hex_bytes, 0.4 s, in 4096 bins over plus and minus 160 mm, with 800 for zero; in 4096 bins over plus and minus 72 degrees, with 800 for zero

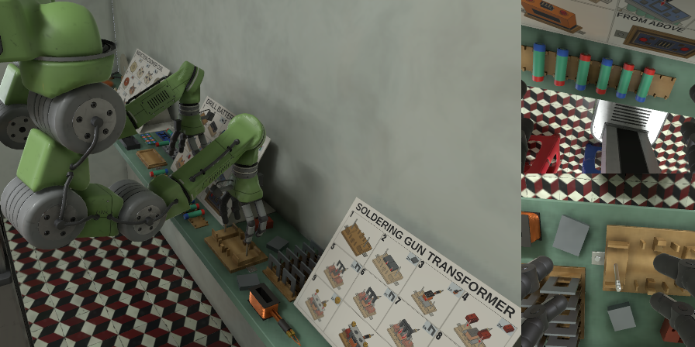R -10 647 940, -1 100 -1, -61 0 80, 81, tips 18 -52 147, 18 44 146, -18 44 146, -18 -44 146. L -182 620 1248, 0 100 -1, 68 -1 -73, 126, tips 18 74 147, 18 -74 147, -18 -74 147, -18 74 147. Base. Camera 787, 3 47 88, 100 -6 0

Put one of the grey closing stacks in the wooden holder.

5CA8429688027FF7848E780089178E80079F77980079F77980086177988F3C58A580280A71E000800800800800800800800800800800800800800800800
